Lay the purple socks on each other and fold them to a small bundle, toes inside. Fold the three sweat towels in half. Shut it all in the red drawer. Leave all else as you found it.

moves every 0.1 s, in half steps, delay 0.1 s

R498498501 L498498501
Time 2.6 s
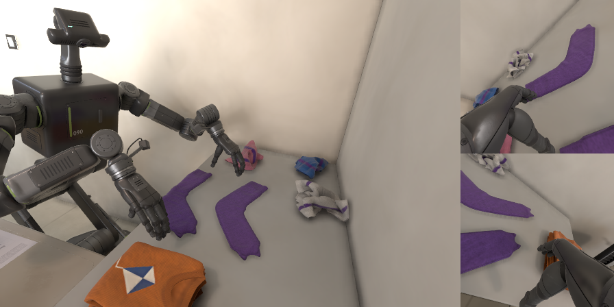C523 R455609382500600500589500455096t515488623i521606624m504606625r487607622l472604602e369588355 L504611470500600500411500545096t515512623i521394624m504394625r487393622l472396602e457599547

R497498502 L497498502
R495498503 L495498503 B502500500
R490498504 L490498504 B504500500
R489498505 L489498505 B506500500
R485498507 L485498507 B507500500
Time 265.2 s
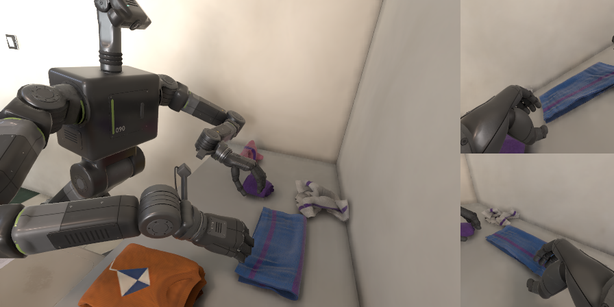C523 R508602364515586548599487491038t515520624i521573626m504573626r487574622l472576609e400572326 L526605426538589473415545527038t515480624i521426625m504427625r487426622l473424609e508579521

R495476509 L492478503501500504500
R497484507 L496486503
L496492503
hold
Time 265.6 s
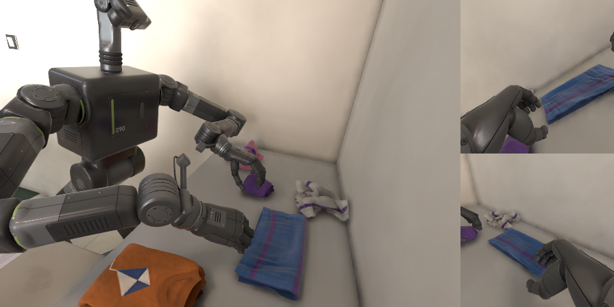C523 R508599365515586548599487491040t515519624i521574626m504574626r487574622l472576609e401571325 L525601426536590474414543528039t515480624i521426625m504426625r487426622l473424609e509577521

hold
hold
R496492503502502500500 L505492505502504500500
R496486503 L510486511502506502500
R494480501502502500500 L515482516502508502500
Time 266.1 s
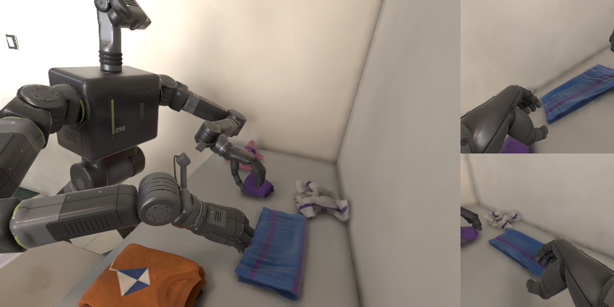C523 R507598366516586549599487491040t515519624i521574626m504574626r487574622l472576609e400571325 L525600426536590474414542529039t515480624i521426625m504426625r487426622l473424609e509576523

R494478501502502500500 L515482518502510502500
R494478501502504500500 L517482517504510501500
R494478503504504499500 L517480517504510501500
R492478503504504499500 L519480519504512501500
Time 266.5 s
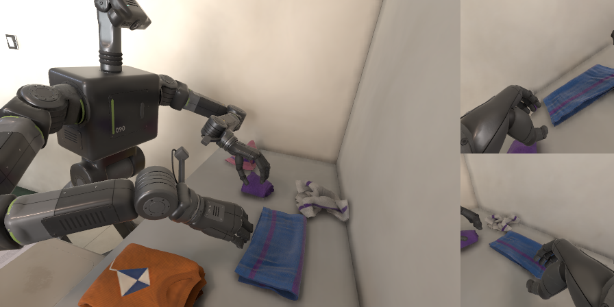C523 R507594366517585550599487489040t515519624i521574626m504574626r487574622l472576609e399569325 L528597429533591474416540536039t515480624i521426625m504426625r487426622l473424609e509572529

R492476503504504499500 L519480519504512501500
R492474501504504499500 L522480521504512501500e496466537
R492472501504504499500 L524478522504514501500
R492472501504504499500 L526480524504514501500
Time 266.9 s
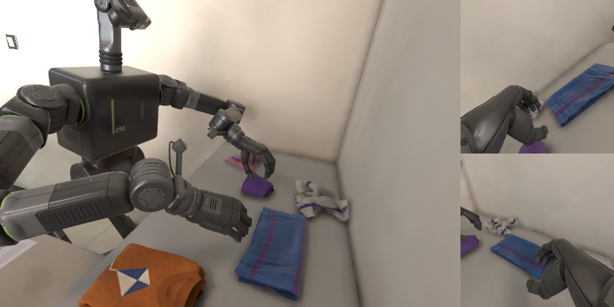C523 R505590366518583552598487485040t515519624i521574626m504574626r487574622l472576609e398568324 L533594433530592474419538544039t515480624i521426625m504426625r487426622l473424609e508565536

R492472503504504499500 L526480524506514501500
R492472503504504499500 L528482524507514503500
R490470504504504499500 L530482521507516503500
R490470502504504499500 L532482523507516503500
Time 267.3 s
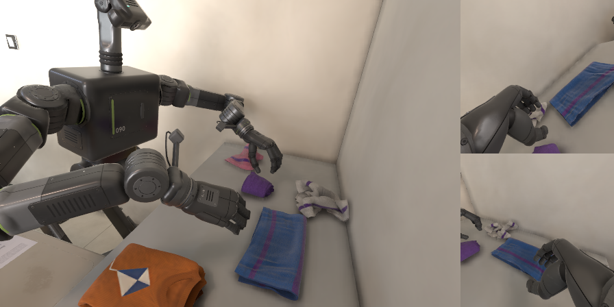C523 R504584366520582554598487482040t515519624i521574626m504574626r487574622l472576609e397566323 L538590438526594476423535553039t515480624i521426625m504426625r487426622l473424609e506560543

R490470502506504499500 L535484525506516501500
R492470501506504499500 L535486525504516501500
R492470501504506499500 L535488525507518503500
R490470502504506499500 L537488526507518503500
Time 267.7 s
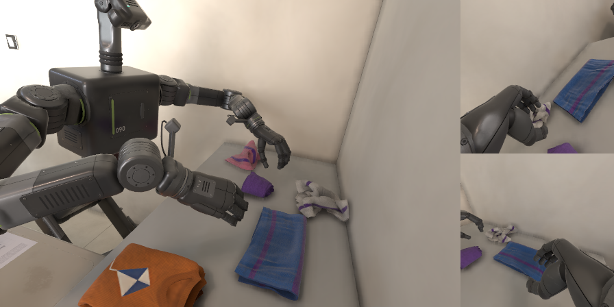C523 R503579367522580556597488479040t515519624i521574626m504574626r487574622l472576609e395564323 L545588442521595477429531563039t515480624i521426625m504426625r487426622l473424609e503556547

R490470502506506499500 L539490526507518503500
R490470502506506499500 L541492526506518501500
R492470501506506499500 L541494526506518501500
R492472499506504499500 L541496526508518499500
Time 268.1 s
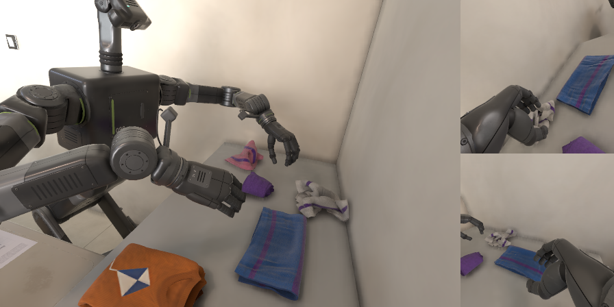C523 R501573367525578558596488474040t515519624i521574626m504574626r487574622l472576609e394563322 L553587447517596479437527573039t515480624i521426625m504426625r487426622l473424609e503553549

R490472502506504499500 L543496525512518496500
R490472502506504499500 L547500525513520494500
R490472502506504497500 L551502526513520494500e510490486
R490474500508502497500 L553506528513518494500
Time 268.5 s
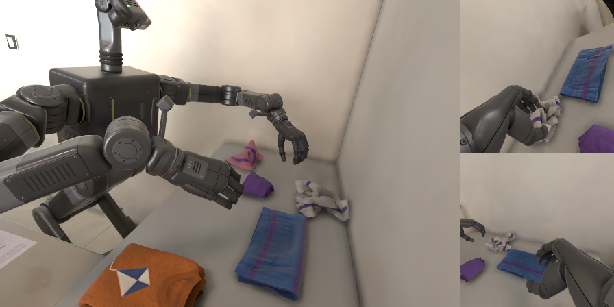C523 R500568367528575560595488471040t515519624i521574626m504574626r487574622l472576609e392561322 L563587452516597484448522583039t515480624i521426625m504426625r487426622l473424609e504552547

R490474500508502499500 L553506528513518492500
R492476499508502499500 L553510526513520492500
R492476499508502499500 L553510524513518494500
R492476501508500499500 L550512520513518494500
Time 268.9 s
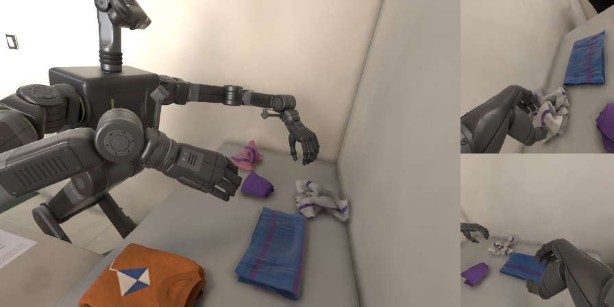C523 R499563367530572563594489469040t515519624i521574626m504574626r487574622l472576609e391560322 L574589458519598490460517590039t515480624i521426625m504426625r487426622l473424609e507552543

R492476501508500499500 L546510519513518494500
R492478499508502499500 L541510517513518494500
R492480499508502499500 L539512514511516494500
R492480499506502497500 L532512511511516494500
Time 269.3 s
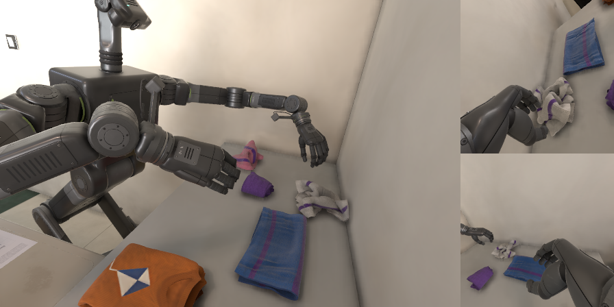C523 R498559367531568567594490467040t515519624i521574626m504574626r487574622l472576609e390559321 L583591462522598496472510596039t515480624i521426625m504426625r487426622l473424609e510553536

R492480499506502497500 L526514508511516494500
R492482499508502499500 L521512507507512495500
R492482501508500499500 L519514505503508495500
R494484501506500499500 L515518506502506498500
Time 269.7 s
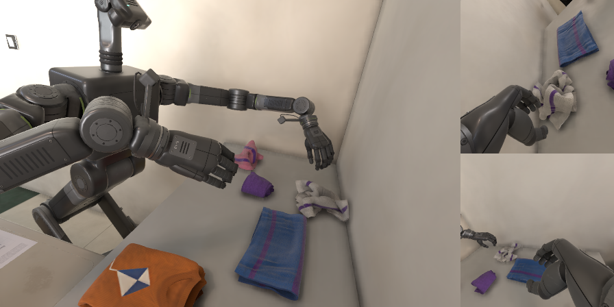C523 R497555367532564569593490466040t515519624i521574626m504574626r487574622l472576609e388559321 L589595463525597500482505598039t515480624i521426625m504426625r487426622l473424609e512554531

R494484501506502499500 L512520502502506498500
R494486499506502499500 L513520504502506498500
R494486499 L511520502
R494488499504500499500 L509520503502504498500
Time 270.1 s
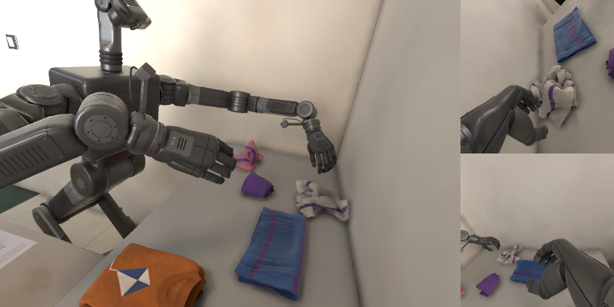C523 R496552367533561572593491464040t515519624i521574626m504574626r487574622l472576609e387558321 L592599464526597500486504599039t515480624i521426625m504426625r487426622l473424609e513556527

R494488499506500499500 L508520501502504498500
R494488501506502497500 L506520501500504498500
R496490501504502497500 L504518499500504498500
R496490501 L504516501500504498500
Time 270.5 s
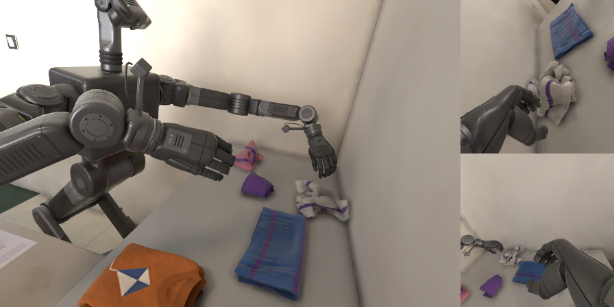C523 R495550367535558573593491464040t515519624i521574626m504574626r487574622l472576609e386558321 L594603464527596499489504599039t515480624i521426625m504426625r487426622l473424609e514558525

R496490499504500499500 L504514499502504500500
L500510500
hold
hold
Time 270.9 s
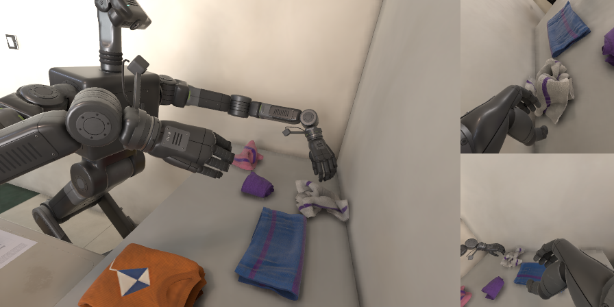C523 R495549367535557574593492463040t515519624i521574626m504574626r487574622l472576609e386558321 L595606464527596500491503600039t515480624i521426625m504426625r487426622l473424609e514559523

hold
L498498500
L500502498500502500500
L499506496498506500500i500501500
L497508496498506502500
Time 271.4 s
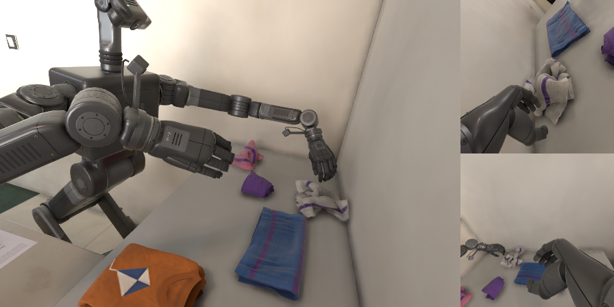C523 R495549367535557574593491463040t515519624i521574626m504574626r487574622l472576609e386558321 L595607464527596499492503600039t515480624i521426625m504426625r487426622l473424609e514559522

L497510496500506502500t500499500m500501500r500501500l500501500
L497510496500506502500
L497508496500506502500i500501500
L500508498498506502500
